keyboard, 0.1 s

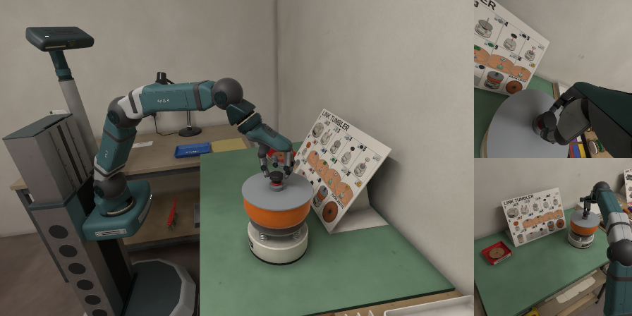R 77 338 584, 0 100 0, 91 0 -41, 20, tips 11 22 124, 16 70 125, 6 44 71. Camera 575, -4 44 90, 100 8 0

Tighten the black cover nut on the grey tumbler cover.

> z4 thumb -6 1 0 index 6 -2 0
